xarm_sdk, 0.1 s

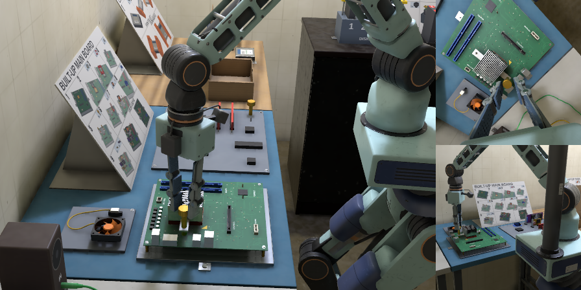R 472 307 100, 0 0 -100, -86 51 0, 31. Base. Camera 344 1208 727, 7 -88 -48, -100 -9 3
arm.set_servo_cartesian([472.5, 307.1, 99.5, 180.0, 0.2, -120.4])
arm.set_gripper_position(188)
base.move(0.0, 0.0, 0.0)

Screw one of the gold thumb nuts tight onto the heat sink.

arm.set_servo_cartesian([473.6, 305.5, 99.6, 180.0, 0.2, -120.4])
